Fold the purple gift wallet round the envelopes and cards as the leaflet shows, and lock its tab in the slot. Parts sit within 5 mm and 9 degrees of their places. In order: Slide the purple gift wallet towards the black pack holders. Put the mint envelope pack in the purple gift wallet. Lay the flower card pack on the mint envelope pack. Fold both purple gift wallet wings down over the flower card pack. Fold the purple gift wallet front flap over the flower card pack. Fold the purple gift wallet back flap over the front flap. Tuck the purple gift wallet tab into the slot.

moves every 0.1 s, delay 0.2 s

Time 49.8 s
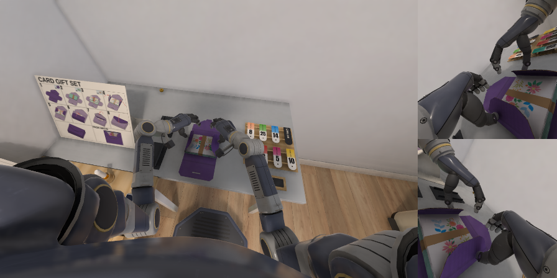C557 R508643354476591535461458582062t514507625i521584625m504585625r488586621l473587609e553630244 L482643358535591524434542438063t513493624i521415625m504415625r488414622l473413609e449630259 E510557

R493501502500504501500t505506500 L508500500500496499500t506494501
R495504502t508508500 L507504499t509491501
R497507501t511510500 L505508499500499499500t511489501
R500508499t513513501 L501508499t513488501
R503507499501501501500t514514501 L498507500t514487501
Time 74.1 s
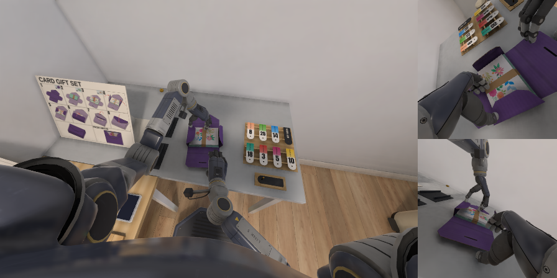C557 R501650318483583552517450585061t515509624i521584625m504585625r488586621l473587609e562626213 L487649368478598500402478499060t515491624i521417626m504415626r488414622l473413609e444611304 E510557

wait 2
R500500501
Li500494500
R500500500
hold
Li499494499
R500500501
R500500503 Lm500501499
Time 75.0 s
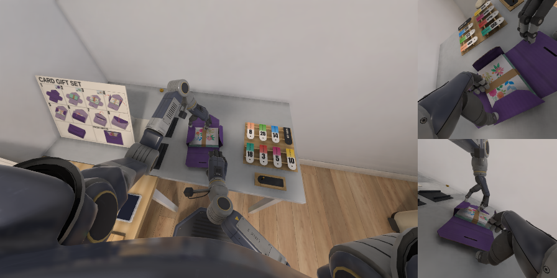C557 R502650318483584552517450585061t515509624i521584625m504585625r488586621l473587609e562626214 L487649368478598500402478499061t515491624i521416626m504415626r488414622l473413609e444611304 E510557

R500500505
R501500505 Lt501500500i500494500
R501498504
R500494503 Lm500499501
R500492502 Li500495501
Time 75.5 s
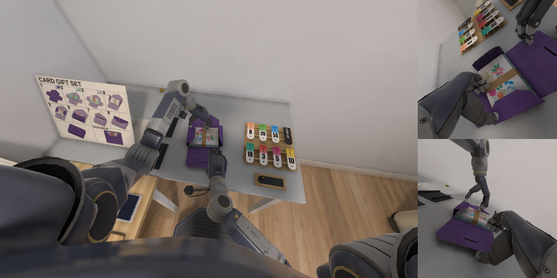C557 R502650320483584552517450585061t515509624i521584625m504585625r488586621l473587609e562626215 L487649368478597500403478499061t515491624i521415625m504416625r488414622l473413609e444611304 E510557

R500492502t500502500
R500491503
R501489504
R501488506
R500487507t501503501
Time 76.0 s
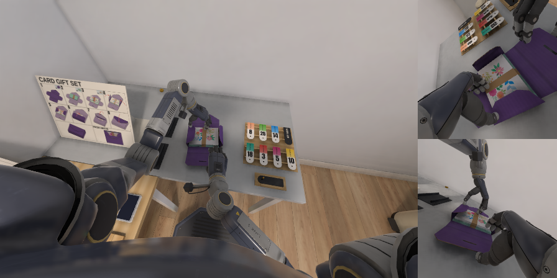C557 R502646322483584552517450585062t515507624i521584625m504585625r488586621l473587609e561627217 L487649369478598500403478499061t515491624i521415625m504415626r488414622l473413609e444611304 E510557

R500486508
R501486509
R501488510t500502500
R501489509
R502492504t500502499
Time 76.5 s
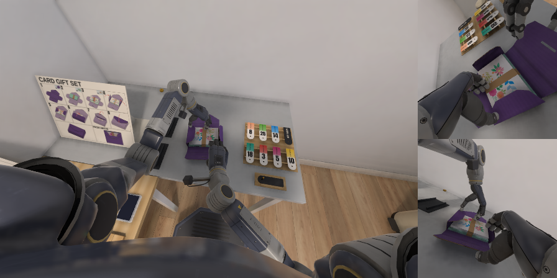C557 R502639326483584552517450585060t515509625i521584625m504585625r488586621l473587609e560628223 L487649369478598500402478499061t515491624i521415625m504415626r488414622l473413609e444611304 E510557

R504496496t500501499
R507498488500501500500 Lm500500499
R509499483 Lt499500500
R509503484501501501500t499500500
R508508488501502501500t499499500
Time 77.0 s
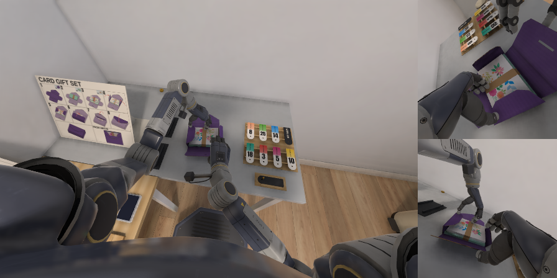C557 R504636325483584552518450585059t515510624i521584625m504585625r488586621l473587609e561627218 L487649368478598500402478499061t515491624i521415625m504415625r488414622l473413609e444611304 E510557

R508515492500503500500 Li500495500m500500501
R509524494500504500500
R508527495500505500500
R507525496500504500500
R505516497500503500500
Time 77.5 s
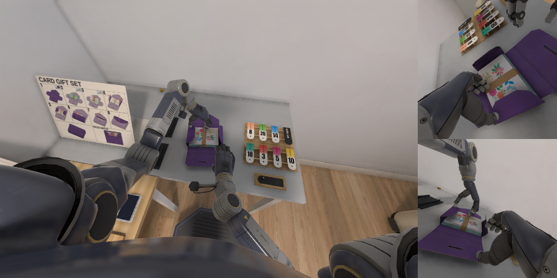C557 R509644319485583554523450584060t515510624i521584625m504585625r488586621l473587609e562624210 L487649369478598500402478499061t515492624i521415625m504415625r488414622l473413609e444611304 E510557

R503507498 Lt500499500
hold
hold
R500499501
R500499504
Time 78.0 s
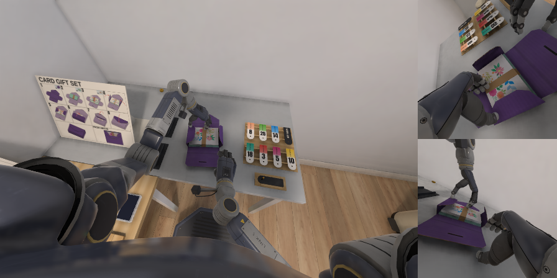C557 R511650318487583554526450583060t515510624i521584625m504585625r488586621l473587609e562624208 L487649369478598500402478499061t515491624i521415625m504415626r488414622l473413609e444611304 E510557

R501499507500502499500 Lm500500499
R502499509499505499500
R503497509499507499500
R503497509500509499500 Li500496500
R503499510500510499500 Lm500500501
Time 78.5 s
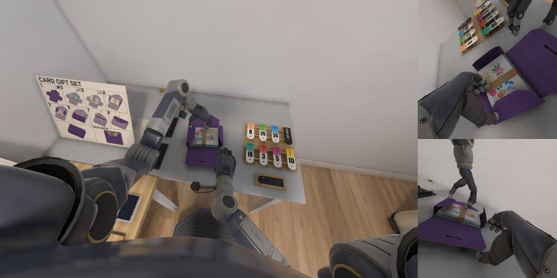C557 R512649322491584554529450582060t515510624i521584625m504585625r488586621l473587609e561626214 L487649369478598500402478499061t515491624i521415625m504415625r488414622l473413609e444611304 E510557

R504500514499512500500
R505500518498514501500t500499501
R505499516498513501500
R504498512498510501500
R502497509497507501500t501500500
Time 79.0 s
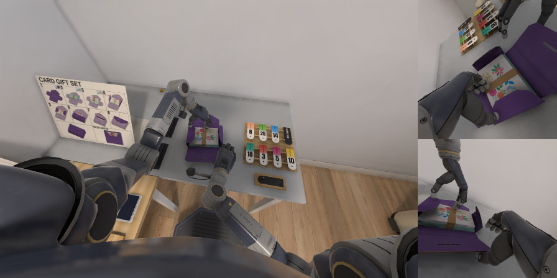C557 R515649329503584553547452574061t514509624i521584625m504585625r488586621l473587609e559630232 L487649369478598500403478499061t515491624i521415625m504415625r488414622l473413609e444611304 E510557

R502495507496506502500
R503491508494507503500
R503488509491508503500t501501500
R503489510490506504500
R503492510490504505500
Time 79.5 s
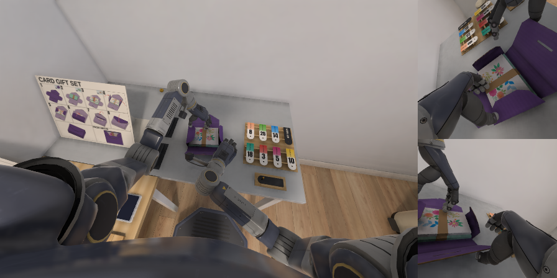C557 R516646334507589546559459570061t515508625i521584625m504585625r488586621l473587609e557629247 L487649368478598500403478499061t515491624i521415625m504415625r488414622l473413609e444611304 E510557

R502494509491503506500t500501500
R501495507492503505500t500501499
R501497504495502503500
Lm499499499
hold
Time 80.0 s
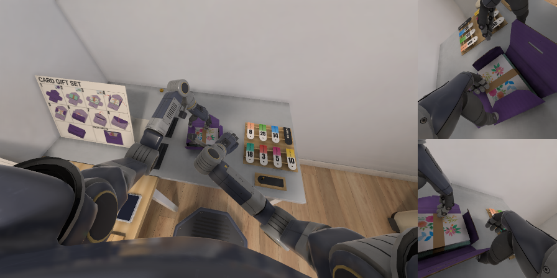C557 R517642338502595530567477570060t515509624i521584625m504585625r488586621l473587609e555627257 L487649368478598500402478499061t515491624i521415625m504415625r488414622l473413609e444611304 E510557

Li499495501
Lm500500501
hold
R501500502498499501500
R501500506494499504500t500501501
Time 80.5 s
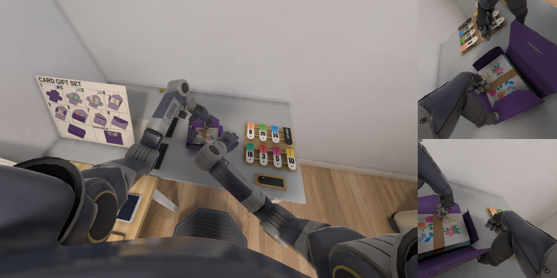C557 R517642338501596529567478570060t515509624i521584625m504585625r488586621l473587609e555627257 L487648368478598500402478499061t515491624i521415626m503415625r488414622l473413609e444611304 E510557

R502499509491498507500
R502499512489496509500e503494517 Li500495499
R501500513488494509500
R501501513488491509500
R499501512489488508500t500501500
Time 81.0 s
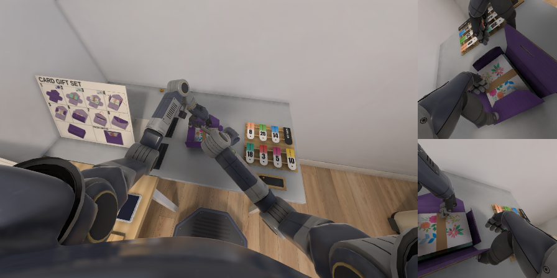C557 R517643343488599512564499577061t515509625i521584625m504585625r488586621l473587609e556625264 L487649368478598500402478499061t515491624i521415625m504415625r488414622l473413609e444611304 E510557

R498501511491487507500 Lm501500500
R497501510493486505500
R496501510494484504500t501501500
R495501509495483503500
R495500510496484502500 Li500496500
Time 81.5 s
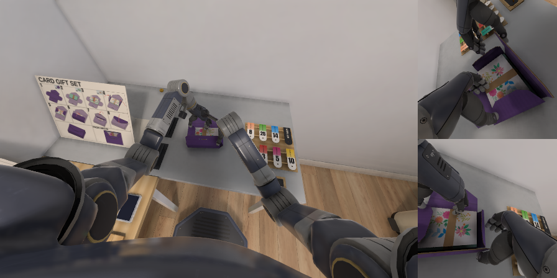C557 R515643348477597490541519589061t514509625i521584625m504585625r488586621l473587609e557622271 L487649368478598500403478499061t515491624i521415625m504415625r488414622l473413609e444611304 E510557

R496500510498486501500
R497500510499489501500
R498501510501493500500 Lm499500500
R498502510503498499500
R499503509505500498500i500500501 Lt501500500
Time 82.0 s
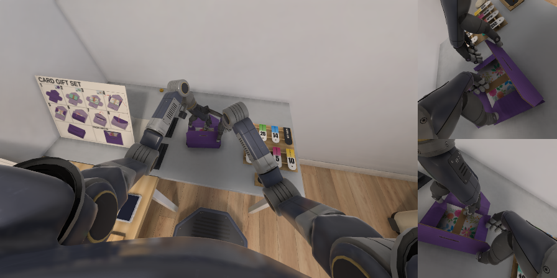C557 R513644353479596481518523595061t515509625i521584625m504585625r488586621l473587609e558619276 L487649368478597500403478499061t515491624i521415625m504415625r488414622l473413609e444611304 E510557

R499504507508501497500 Li500496501
R499504505509501496500t502503500
R499504502508501495500t502502500r500497500l500498500
R500504501506500496500t501506500i500497500m500498500r500493500l500494500
R500503501505499496500t501507500i500496500 Lt499500500
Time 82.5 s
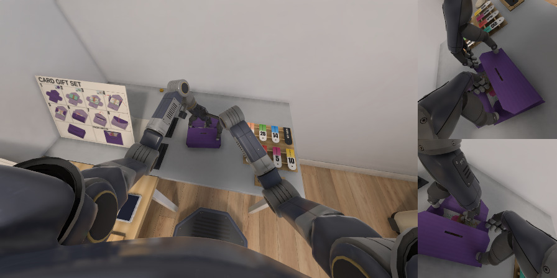C557 R513646357485599493520510597062t515507624i521584626m504585625r488585621l473587610e558620274 L487649368478598500402478499061t516491624i521416626m504415625r488414622l473413609e444611304 E510557

R501503500503499496500t501501500i500501500m501500500r500502500l500503500
R501502500502499495500t500501500m500501500l500504500
R502502500502499496500l500504499
hold
hold
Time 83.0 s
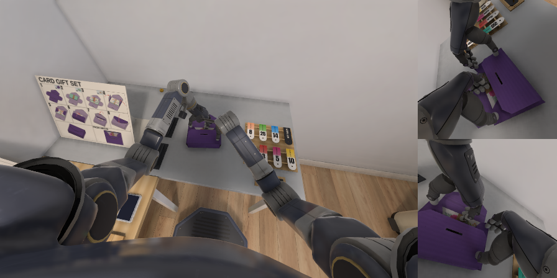C557 R514646358492600499519502598061t516508624i521584626m504584625r488584621l473586610e558621273 L487649368478598500402478499061t515491624i521415626m504415625r488414622l473413609e444611304 E510557

Rl500501500
Rt498502500 Li501495500
L498503498499500500500
L496496498499499497500
Rt498502500 L497490498500498495500i500496499
Rt498502500 L498488498501498495500i500501499
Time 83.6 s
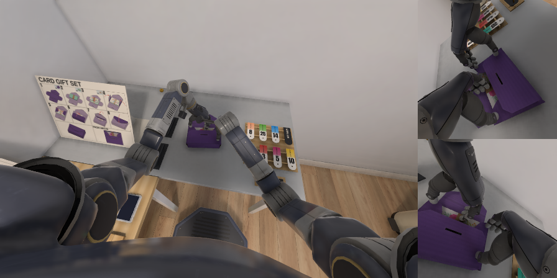C557 R514647357493600499519502598061t516508624i521585626m504584625r488585621l473588609e558621272 L486648368480598499402480499062t515491624i521413626m504415625r488414622l473413609e443612303 E510557

L498491496501498496500i499504500
L497494494500498497500
L497495492500498498500
L496495489500498498500i500501500
L496495487500498497500
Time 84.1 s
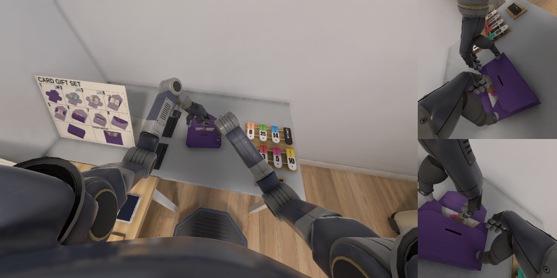C557 R514647357493600499519502598060t515509624i521585626m504584625r488585621l473587609e558621272 L485644366488599499401488495061t515491624i521414625m504415625r488414622l473413609e442614300 E510557

L496496488500498497500
L497499490500498498500
L498503493500499499500
L500507496
L500510499
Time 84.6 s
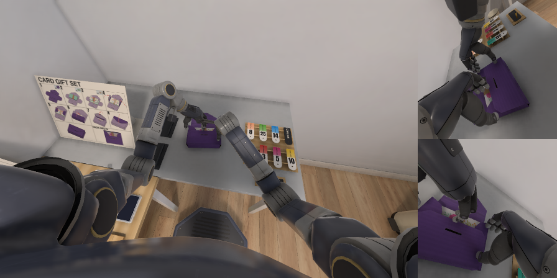C557 R514647357493600499519502598060t514509624i521585626m504584625r488585621l473587609e558621272 L483643360492600499401492491061t515491624i521415625m504415625r488414622l473413609e441618294 E510557

R500497498 L500509499
R500492497t500501500
R499490495502501499500t501499500
R498494493503502498500
R496497489505504497500
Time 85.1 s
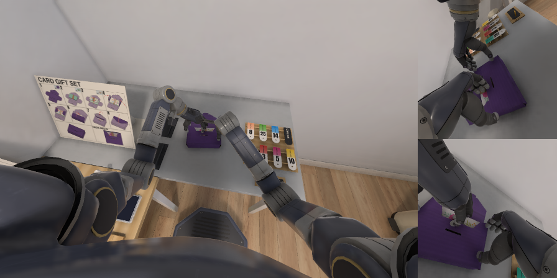C557 R514645357493600500519502598059t514510624i521585626m504584625r488585621l473587609e558621272 L483646360493600499401492491061t515491624i521415625m504415625r488414622l473413609e441618293 E510557

R494498484508507496500
R492498480510508495500 Li500501500
R491498478511508494500
R491498480510508495500
R494499485507506496500
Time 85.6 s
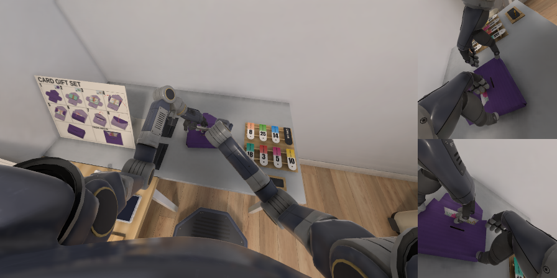C557 R511643349501599514529486595060t515509624i521585626m504584625r488585621l473587609e556624265 L483646360493600499401492491061t515491624i521415625m504415625r488414622l473413609e441618293 E510557

R496501491505504497500 Li501501500
R497504495505502498500
R498507496507501497500
R496511497510500496500
R495513497511500496500
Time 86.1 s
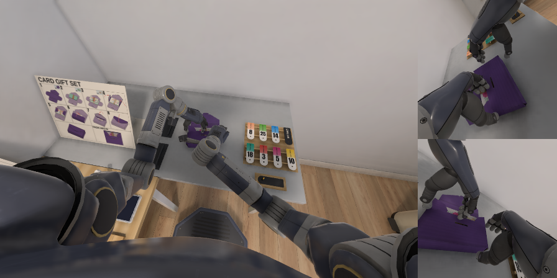C557 R508644344509596527536472589060t515509624i521585626m504584625r488585621l473587609e555626261 L483646360493600499401492491061t515491624i521415625m504415625r488414622l473413609e441618293 E510557

R496512497510500496500
R498509499507499497500 L501501499
R499505502504499498500
R500502504
R501500506 L500500499500500500500
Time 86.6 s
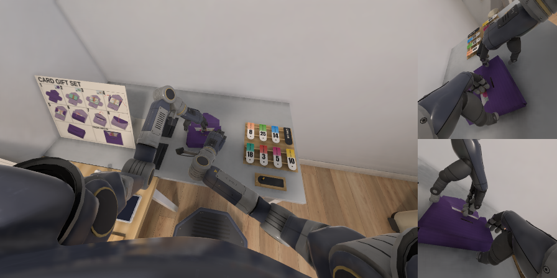C557 R507649344515589542533455583060t515509624i521585626m504584625r488585621l473587609e556627257 L483646360493600499401493491061t515491624i521416625m504415625r488414622l473413609e441618293 E510557

R501500507498501501500 Li499500500
R501501505494500503500
R501502502491500504500 Li499500501
R502501502491500504500
R502501501493500503500 L500497500i500499500
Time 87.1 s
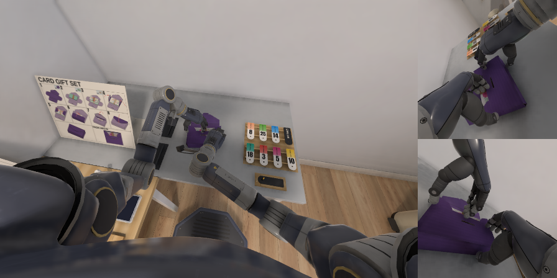C557 R507651347513592537534460585061t515509624i521585626m504585625r488585621l473587609e555626261 L483646360493600499401493491061t515491624i521416625m504415625r488414622l473413609e441619293 E510557

L499490500
R501503499 L500488502501499500500
Rm500501501 L502492504501497501500
L503497509501494502500
L503499517502490503500
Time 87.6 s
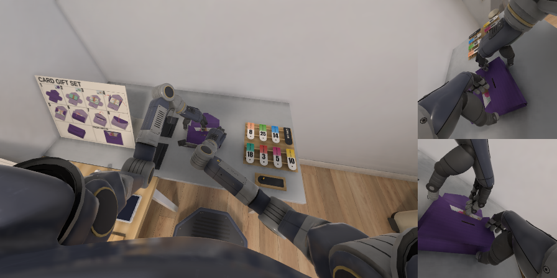C557 R507650348510595531535468588060t515509624i521585626m504584625r488585621l473587609e555626262 L483643361493600499401493490061t515491624i521415625m504415625r488414622l473413609e441618295 E510557

Rm501501501 L504501524502487504500
L504502529503486504500
L504502529503487503500
Rm500502501 L503503524503489502500
L502503519503491501500
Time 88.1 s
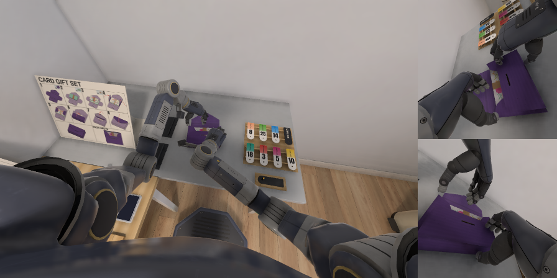C557 R507650348511595531535468588060t515509624i521585626m504584625r488585621l473587609e554626262 L484643373486599500406487468061t515491624i521415625m504415625r488414622l473413609e443614301 E510557

L502502516504492499500
L502503517505491498500
L503505520506488497500
L504506523507486497500
R501503500 L504506524507486497500
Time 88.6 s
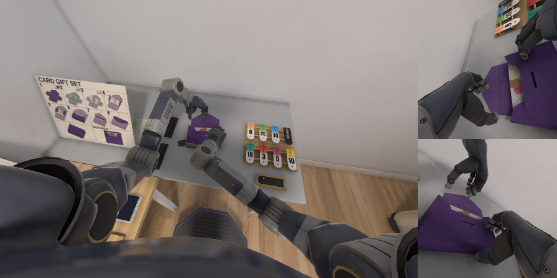C557 R507650348511595531535468588061t515509624i521585626m504585625r488585621l473587609e555626262 L485646385487599504413490451061t515491624i521415625m504415625r488414622l473413609e445613302 E510557

L503505521506487497500
L502504517505489497500
Rm500502502 L502503510504493498500
L501500504
hold
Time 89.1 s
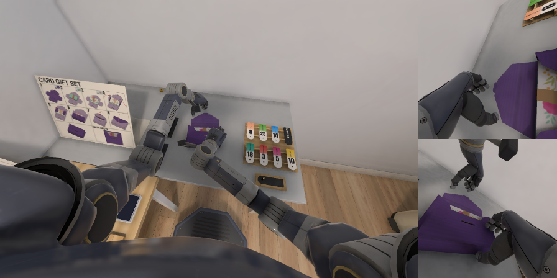C557 R507650348511595531535468588061t515509624i521585626m504585625r488585621l473587609e554626262 L487649396490599512427501431061t515491624i521415625m504415625r488414622l473413609e448613303 E510557

hold
hold
hold
Rm500502500
L501503499
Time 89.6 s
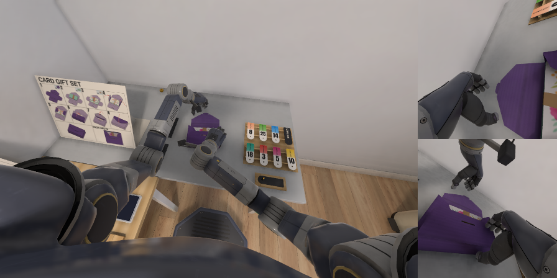C557 R507650348511595531535468588061t515509624i521585626m504585626r488585621l473587609e554626262 L487649397491599513428502431061t515491624i521415625m504415625r488414622l473413609e448613303 E510557

L501511499499500502500
L501517500498500503500
L501515500498500502500
Rm501500501 L502510499499501501500
L503504498499505501500
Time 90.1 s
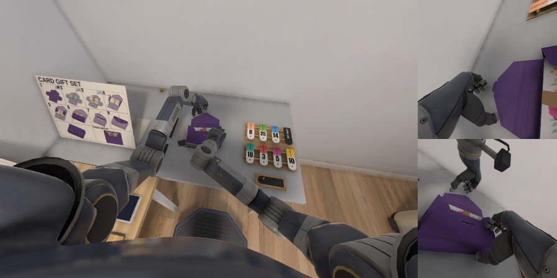C557 R507650348511595531535468588061t515509624i521585626m504586625r488585621l473587609e554626262 L487654397488599510428499430061t515491624i521415625m504415625r488414622l473413609e449612303 E510557

L503504496499508501500
L503504495499509501500
L502504495499508501500i502499500
L502504496499507501500
Rm500499500 L502504496499505500500
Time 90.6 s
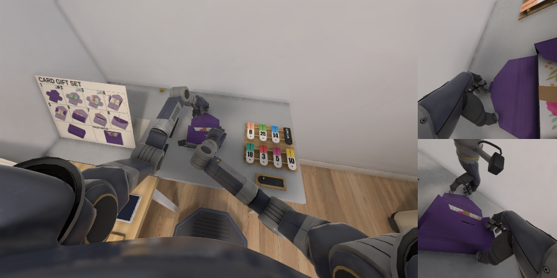C557 R507650348511595531535468588061t515509624i521585626m504586626r488585621l473587609e555626262 L488655397488599512421498439061t515491624i519415625m504415625r488414622l473413609e448611304 E510557

L501503496499503500500i503500501
L501503496499502500500
L501502496500501499500i503501501
Rm500499500 L501502495500501498500
L501502495500502498500i503501500
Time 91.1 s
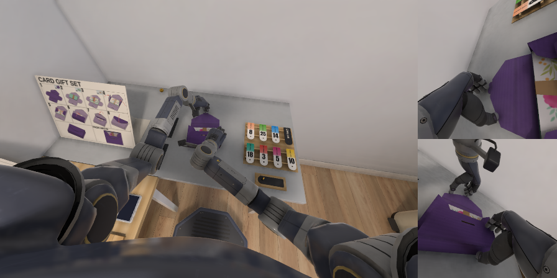C557 R507650348511595531535468588061t515509624i521585626m504585625r488585621l473587609e555626262 L488655396490599513418499443061t515491624i520415626m504415625r488414622l473413609e448612304 E510557

L500501496501502498500t501500500i503502500
L500501496501502497500i503499500
L500501495501502497500t501495500i501501500m500501500r500504500l500504500
Rm500500501 L500501495501502497500t501491500i500503500m500502500
Rt501501500 L501501496501503497500t501501500m501500500r500499500l500499500
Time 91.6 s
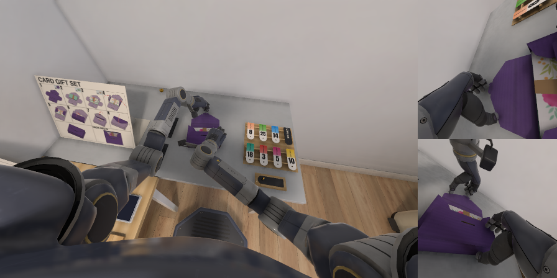C557 R507650348511595530535468588061t515508624i521585626m504585625r488585621l473587609e554626262 L488654396494599516417504444062t515491624i521412626m504415625r488414622l473413609e447613302 E510557

L501501497501503497500l500497500
L501501498501503498500t503504500m500499500r500497500l500497500
Rm500499501 L501502498501504499500t503504500
L500502497500504499500
L500502497499504500500t503503501
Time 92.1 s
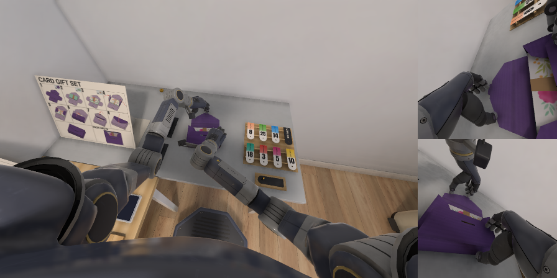C557 R507650348511595530535468588061t515509624i521585626m504585625r488585621l473587609e554626262 L488654395499598518414508449059t513490624i521415626m504416625r488415622l472413609e446614301 E510557

L501503497499504502500t504504501e497496505
L502503497498504503500
L501504497498504503500
Rt499500500 L501504498498503503500t504504500
L500501498
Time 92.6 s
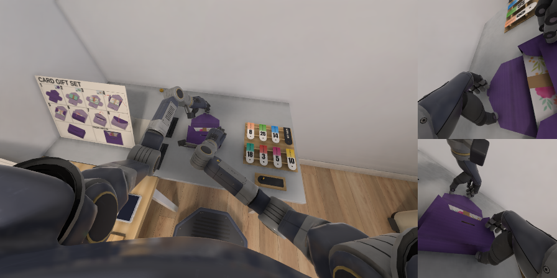C557 R507650348511595531535468588061t515509624i521585626m504585625r488585621l473587609e554626262 L489654395497599517411505456060t514491625i521415626m504416625r488415622l472413609e446611304 E510557

L500494498
Rt501500500 L500488498t503502500
Rt501500500 L499489500500498501500t499499500
L497495501498495502500t497498500
L495498503497492503500t497497500
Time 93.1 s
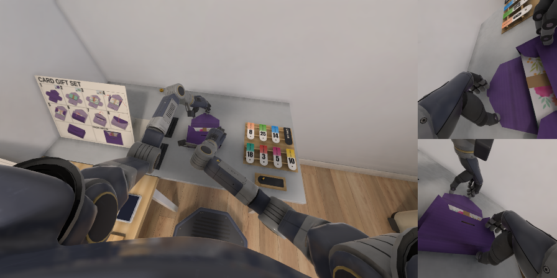C557 R507650348511595531535468588061t515509624i521585626m504585626r488585621l473587609e554626262 L489652394495599515410502457063t518494625i521415626m504416625r488415622l472413609e446610305 E510557

L493499504496489504500
L492500503495486505500
L492500502494484506500
L493498500494483506500
Rm500500499 L494496499495483506500
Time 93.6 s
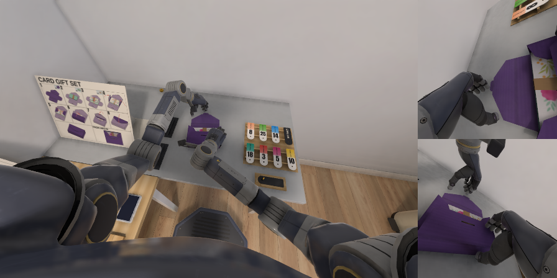C557 R507650348511595531535468588061t515508624i521585626m504585626r488585621l473587609e554626262 L485651396485599505421492440061t515491625i521415626m504416625r488415622l472413609e447608307 E510557

L495496497495484506500
L497495496494484506500
Rm500499501 L499494495494484506500
Rt500501500 L500494494494484507500
L501498496492486506500
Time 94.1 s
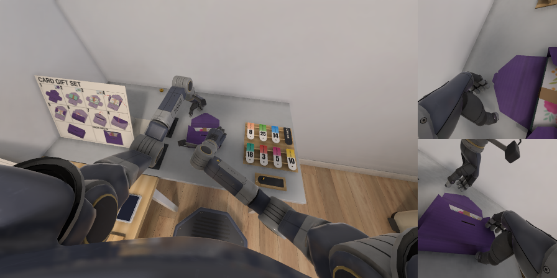C557 R507650348511595530535468588061t515508624i521585626m504585624r488585621l473587609e554626262 L481649394476596488445476420061t515491625i521415626m504416625r488415622l472413609e450605310 E510557

L502501499491488505500
L502503501492491505500
L501503501494494503500
L501502500497497501500
L501500499
